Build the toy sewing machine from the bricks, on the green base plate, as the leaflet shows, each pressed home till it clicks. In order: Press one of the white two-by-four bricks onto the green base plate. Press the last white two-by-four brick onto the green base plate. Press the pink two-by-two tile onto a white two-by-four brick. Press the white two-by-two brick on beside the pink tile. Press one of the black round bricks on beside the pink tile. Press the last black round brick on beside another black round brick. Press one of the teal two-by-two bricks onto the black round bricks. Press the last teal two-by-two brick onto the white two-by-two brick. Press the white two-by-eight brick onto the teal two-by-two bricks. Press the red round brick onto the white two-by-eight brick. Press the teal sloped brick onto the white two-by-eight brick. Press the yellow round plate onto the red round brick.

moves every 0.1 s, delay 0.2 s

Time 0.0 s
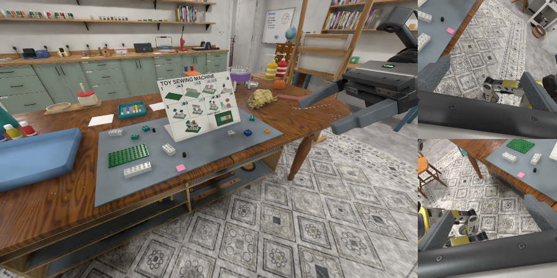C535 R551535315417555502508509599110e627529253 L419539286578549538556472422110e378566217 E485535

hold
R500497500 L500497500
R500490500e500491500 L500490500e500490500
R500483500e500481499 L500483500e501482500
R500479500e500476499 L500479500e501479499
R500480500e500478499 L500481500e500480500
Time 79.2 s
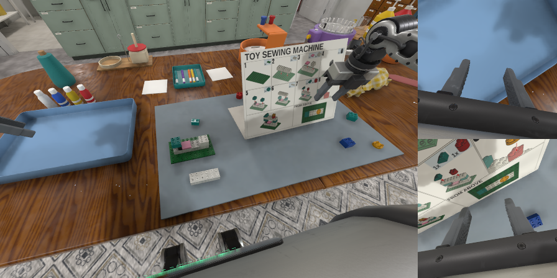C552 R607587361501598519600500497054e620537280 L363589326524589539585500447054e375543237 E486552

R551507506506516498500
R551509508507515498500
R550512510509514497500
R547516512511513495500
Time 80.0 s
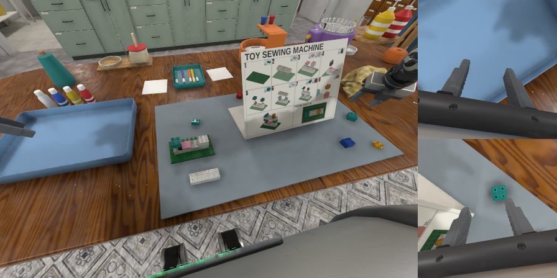C552 R651598368519591538589500454054e620539278 L363589326524589539585500447054e375543237 E486552

R506514503503501498500
R501505501
hold
hold
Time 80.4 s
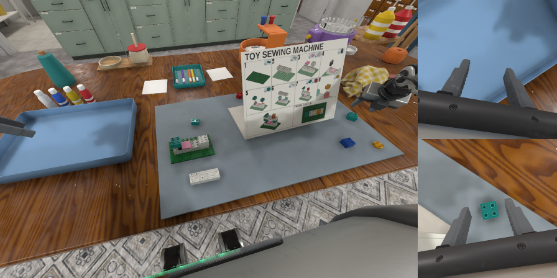C552 R658606370525587543586500450054e618543280 L363589326524589539585500447054e375543237 E486552

hold
R499512500
R499524500
R499526501
R499521500
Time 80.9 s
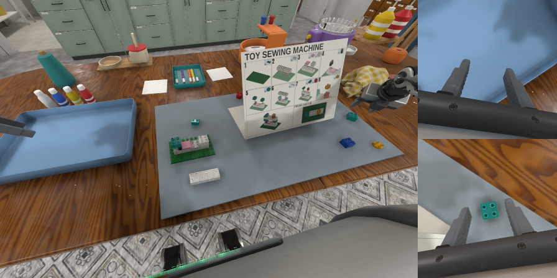C552 R658608370525586543586500450054e618544281 L363590326524589539585500447054e375543237 E486552

R499515500
R500509500500500500460
R500505500500500500460
R500502500500500500460
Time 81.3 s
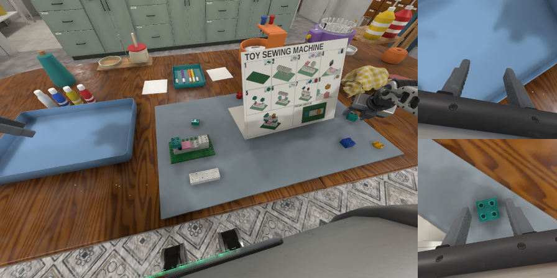C552 R657617370525587543586500450054e616549283 L363589326524589539585500447054e375543237 E486552

R500501500500500500490
R500501500500500500490
R500501500500500500490
hold
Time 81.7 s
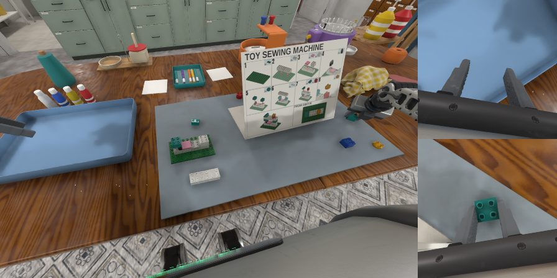C552 R657618370525586544587500450031e615549283 L363590326524589539585500447054e375543237 E486552

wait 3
R498487499
R494471499499500501500
R486459499498501501500
R476456498497501502500
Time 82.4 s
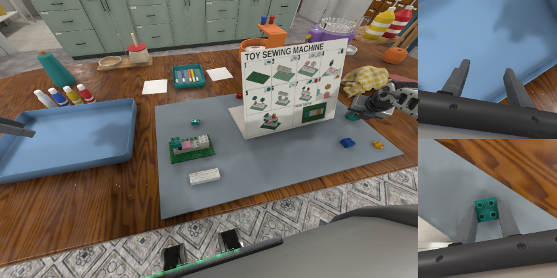C552 R657616370525586543587500450031e616548282 L363590326524589539585500447054e375543237 E486552

R468458496497502502500
R462462496496502503500
R457468496495502503500
R454472495495501503500
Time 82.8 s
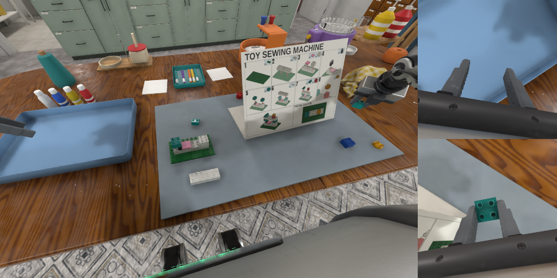C552 R647598369524588540586500448031e621539277 L363590326524589539585500447054e375543237 E486552

R452475493496499503500
R450479492497497502500
R448484491498495502500
R447488490499492501500
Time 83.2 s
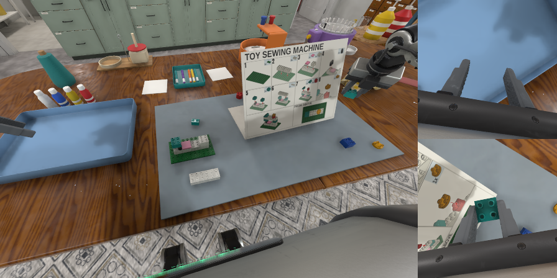C552 R627585366521592534585500447031e622536276 L363590326524589539585500447054e375543237 E486552

R446492489499489501500
R446496488500487501500
R446499487501485500500
R446502486502484500500
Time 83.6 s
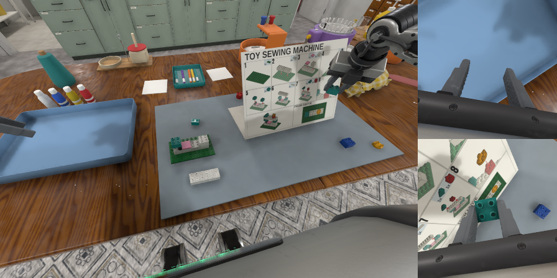C552 R604579362517592534590499457031e622536276 L363589326524589539585500447054e375543237 E486552

R446503486502484500500e497503506
R446504486502485500500e494503511
R447505486502486500500e492509513
R447506486502488500500e489513517
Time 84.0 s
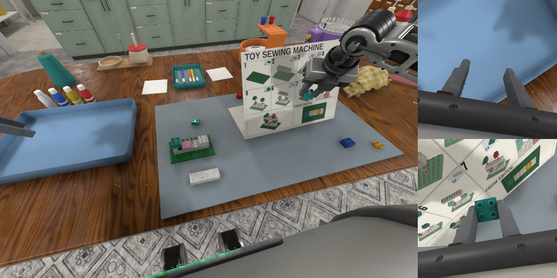C552 R580580356509591540598500480031e621537278 L363589326524589539585500447054e375543237 E486552

R447507486502489500500
R447506486502490500500
R447507486502491501500
R448508486502492501500
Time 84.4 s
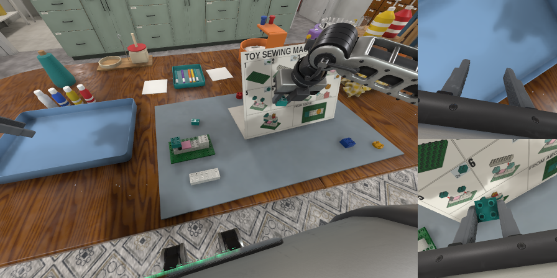C552 R557582350501590544600499499031e616542286 L363589326524589539585500447054e375543237 E486552

R448508486501493500500
R448508486501494500500
R448510486502494501500
R449512487502494501500
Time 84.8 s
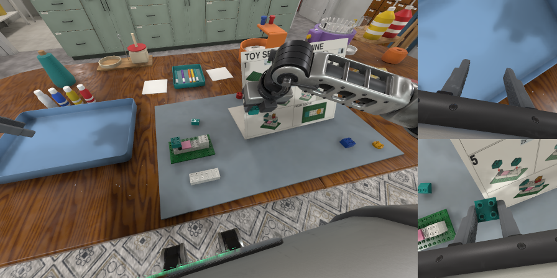C552 R533585343495589546599500511031e604550297 L363589326524589539585500447054e375543237 E486552

R450516487501495500500e459515518
R452519488501495500500
R459524489502496501500
R468529491501497501500
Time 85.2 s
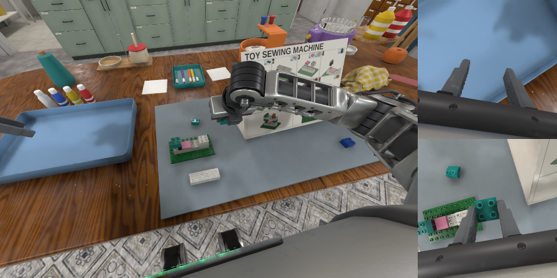C552 R510591337491588547598500519031e586558306 L363589326524589539585500447054e375543237 E486552

R481525495
R492519497500498500500
R498510499
R500504500
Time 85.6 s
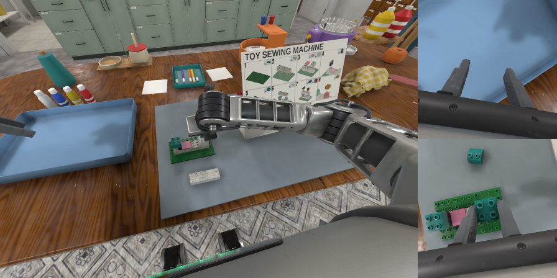C552 R496602334488587548597500524031e574565308 L363590326524589539585500447054e375543237 E486552

hold
hold
hold
R501499499
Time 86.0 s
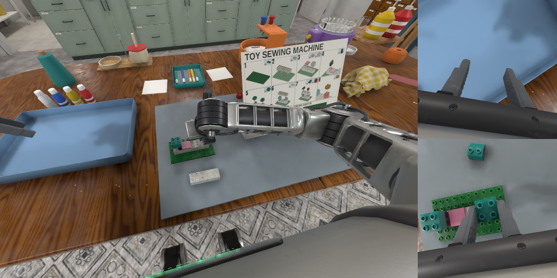C552 R496605333488587548597500525031e574566307 L363590326524589539585500447054e375543237 E486552

R501500498
hold
R500502500
R500503500
R500505500
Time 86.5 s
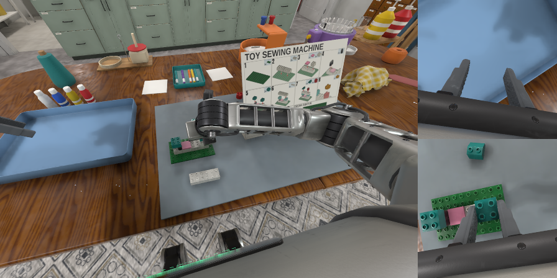C552 R496605333488587548597500525031e574566307 L363590326524589539585500447054e375543237 E486552

R500506500
R500507500
R501509500
R501511500
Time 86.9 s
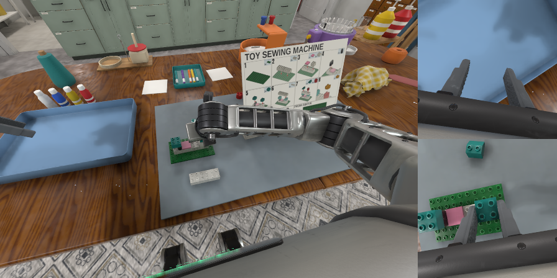C552 R496606333487587549597500525031e574567307 L363590326524589539585500447054e375543237 E486552

R501509500498500499500
hold
R501505500499500499500
R501501500
R501500500499500500500
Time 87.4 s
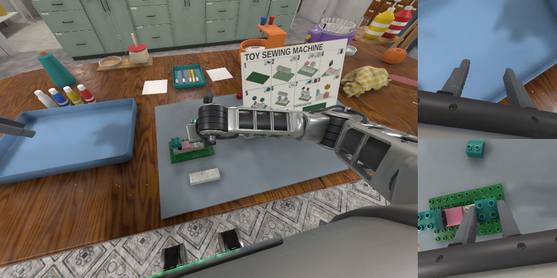C552 R496607333487586549597500525031e575568307 L363590326524589539585500447054e375543237 E486552

R500500500
hold
hold
R500500500500500500514 L512499494500499500500
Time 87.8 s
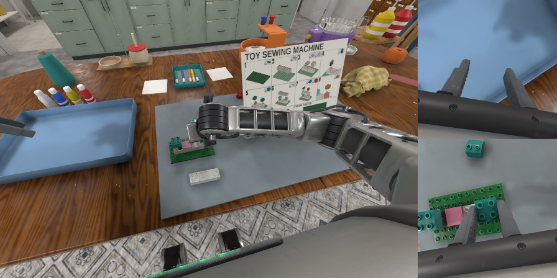C552 R496607333487586549597500525031e575567306 L363589326524589539585500447054e375543237 E486552

R501498500 L525498487500498500500
R503486501 L535497480499497500500
R507473503 L542496477499496500500
R515465507501499500500 L544496476499495500500
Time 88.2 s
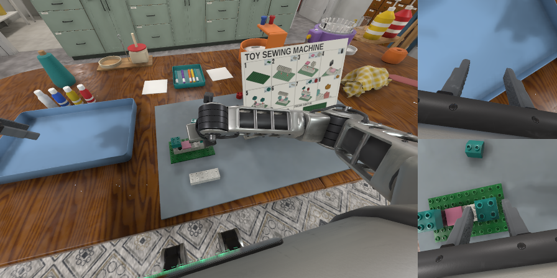C552 R496606333488587548597500525045e575567306 L370589322523589539586500449054e374542232 E486552

R524461510501499500509 L545496476499495500500
R530461513501499501500 L545496476499496500500
R533464514502498501500 L545496476499496500500
R535467515502498500500 L544496476499496500500
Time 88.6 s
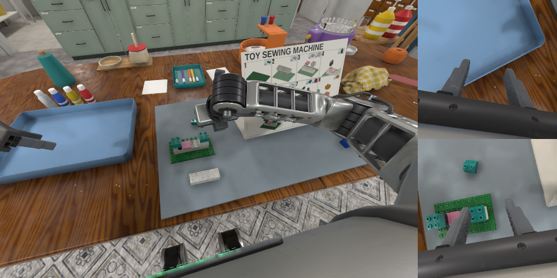C552 R504590337487586550596500526054e581560308 L390587311519590540590501456054e372538219 E486552

R537468516502499500500 L542496478499496500500
R537469516502499501500e535476484 L535496482499497500500
R538471516502499501500 L526497486499497500500
R539472517502498500500 L513499492
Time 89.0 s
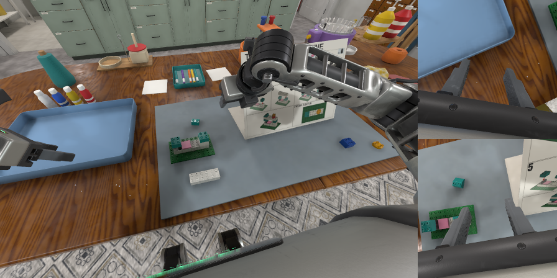C552 R520575343484584552596500529054e595551304 L409585301516590540592501462054e372535213 E486552

R540473517502498500500 L504500498500500499500
R540473516501498500500
R541474516501497500500
R542476515500496500500
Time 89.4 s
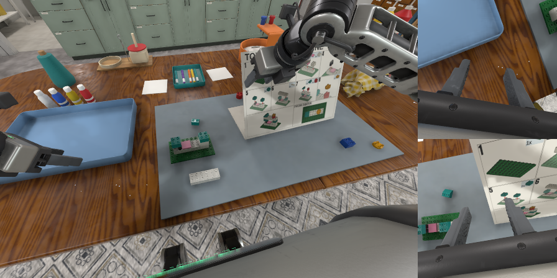C552 R538563350482582554595500532054e609542294 L414585298515590540593500464054e372534212 E486552

R542477515500496500500
R542478514499495500500
R544479513498494499500
R545481512498492498500
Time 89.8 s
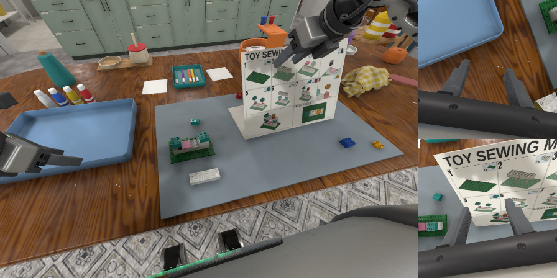C552 R556552357479582553593500537054e617536285 L414585298516590540593500463054e372534212 E486552

R545483511497491498500
R546485510496491497500
R545487508495490497500
R537491506495490497500
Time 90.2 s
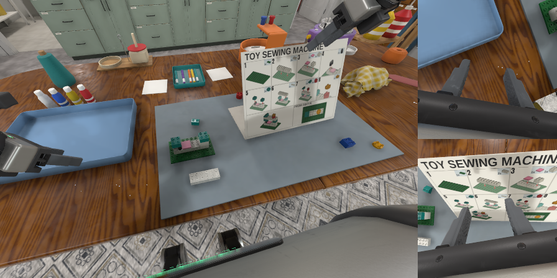C552 R577544362474585546587500549054e619533281 L414585298516590540593500463054e372534213 E486552

R528495504496492496500
R515498502
R505499501
hold
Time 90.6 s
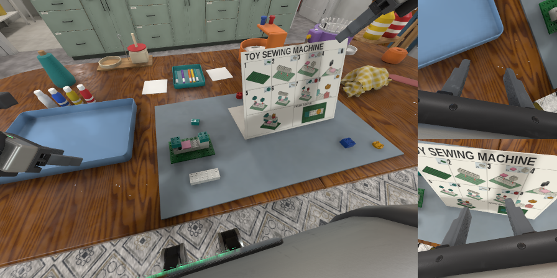C552 R592540364472589537580500560054e617531285 L414585298516590540593500463054e372534212 E486552

R499500500500500500500
hold
B500500503
B500500509
B500500517
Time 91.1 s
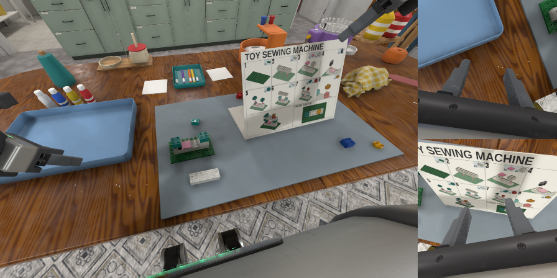C552 R592540364473589537580500560054e617531285 L414585298516590540593500463054e372534213 E486552

B500500524
R499500501 L499500499 B500500530
B500500536
B500500542
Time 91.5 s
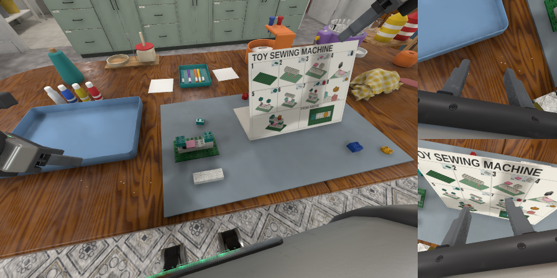C552 R592540364473589537580500560054e617531285 L414585298516590540593500463054e372534212 E486552

B500500548
R499500500 B500500554
B500500559
B500500563
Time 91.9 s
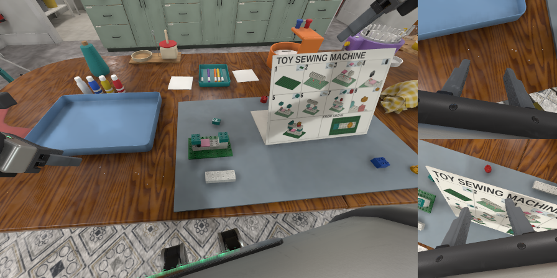C552 R592540365473589537580500560054e617531286 L413585298516590540593500463054e372534212 E486552

B500500567
B500500571
B500500574
R499500501 L499500499 B500500577
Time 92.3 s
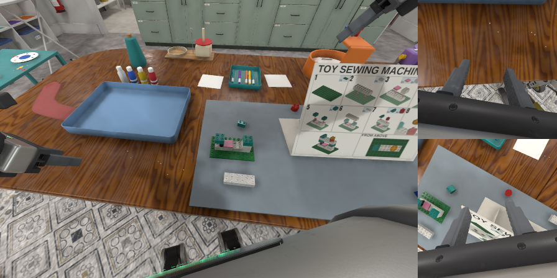C552 R591540365473589537580500560054e617531286 L413585298516590540593500463054e372534212 E486552

B500500580
B500500581
B500500582
B500500582
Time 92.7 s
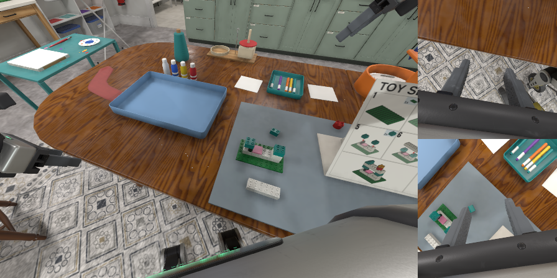C552 R591540365473589536580500560054e616531286 L413585298516590540593500463054e372534212 E486552

B500500582
B500500582
B500500581
B500500578
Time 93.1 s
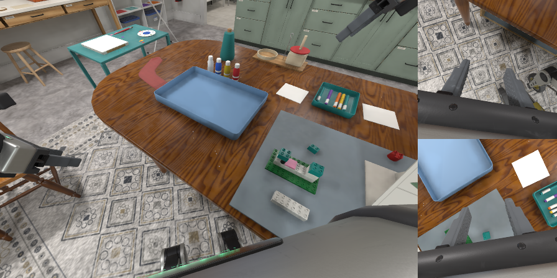C552 R591540365473589536580500560054e616531286 L413585298516590540593500463054e372534212 E486552

B500500576
B500500573
B500500570
R501500499 B500500566
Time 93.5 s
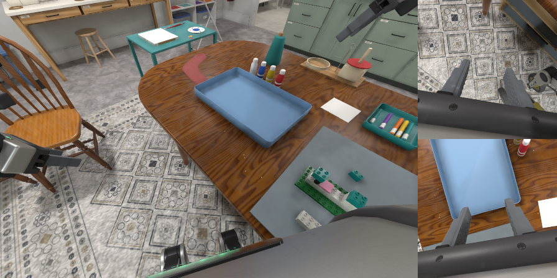C552 R591540365473589536580500560054e616531286 L413585298516590540593500463054e372534212 E486552

B500500562
L501500500 B500500557
B500500551
B500500546
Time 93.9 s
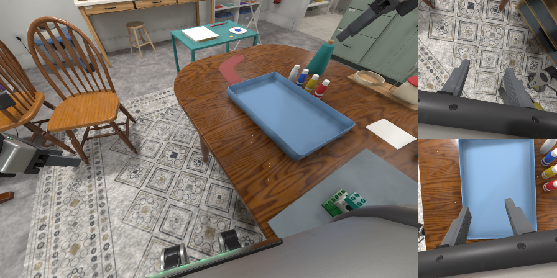C552 R591540365473589536580500560054e617531286 L413585298516590540593500463054e372534212 E486552

L500500501 B500500540
B500500534
R501500500 B500500528
B500500521
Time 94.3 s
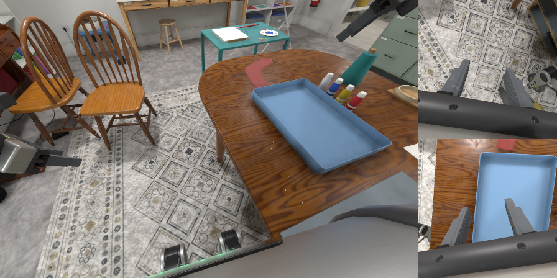C552 R591540365473589537580500560054e617531286 L413585298516590540593500463054e372534212 E486552

B500500514
R501500499 L501500501 B500500507
B498500502
B492500500
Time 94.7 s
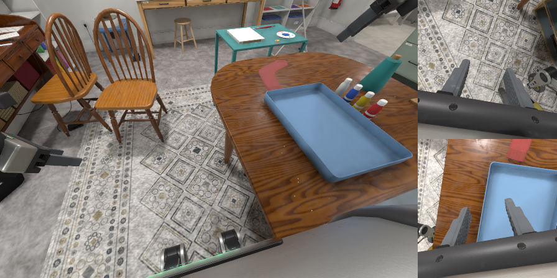C552 R592540365473589537580500560054e617531286 L413585298516590540593500463054e372534212 E486552

B484500500
B476500500
B468500501
B460500501
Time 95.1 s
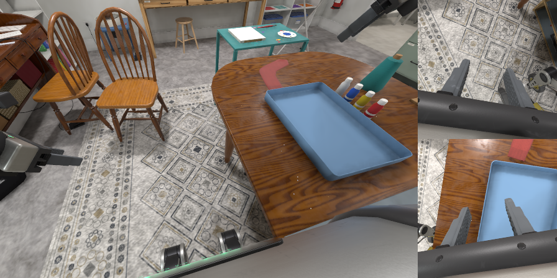C552 R592540364473589536580500560054e617531285 L414585298516590540593500463054e372534212 E486552

B453500500
B448500500
B443500501
B439500501
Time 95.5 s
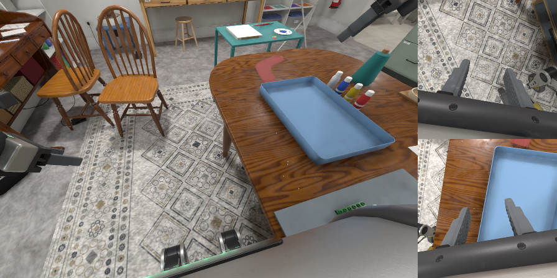C552 R592540364473589536580500560054e617531285 L414585298516590540593500463054e372534212 E486552

B435500501
B433500501
B432500500
B432500500
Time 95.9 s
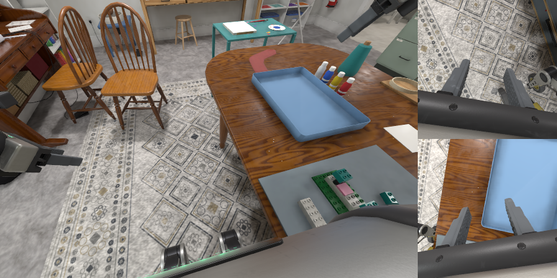C552 R592540364473589537580500560054e617531285 L414585298516590540593500463054e372534212 E486552

B432500501
B434500501
B436500501
L500500500 B440500500
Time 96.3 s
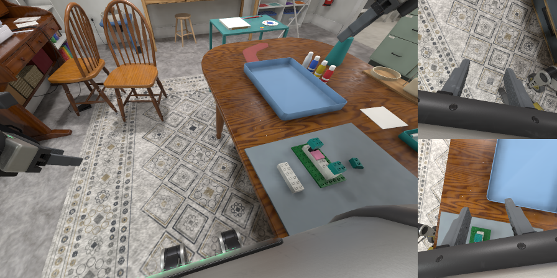C552 R592540364473589537580500560054e617531285 L414585298516590540593500463054e372534213 E486552

B445500500
B451500501
B457500501
B463500500
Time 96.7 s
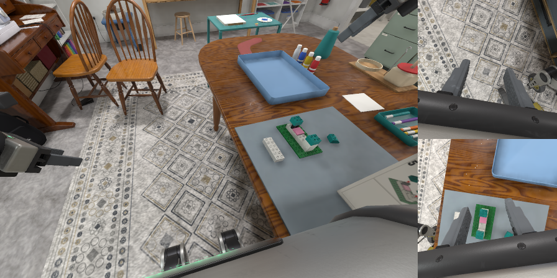C552 R592540364473589537580500560054e617531286 L414585298516590540593500463054e372534213 E486552

B470500500
B479500500
B487500500
hold
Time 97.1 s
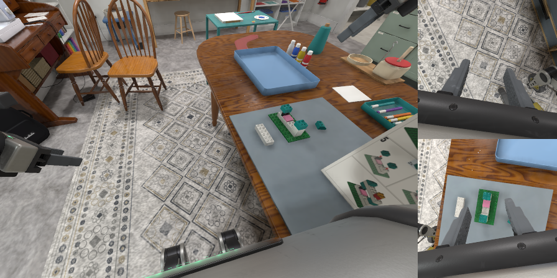C552 R592540365473589537580500560054e617531286 L414585298516590540593500463054e372534213 E486552

B499500494
B501500483
B500500470
R502500499 L501500500 B500500459
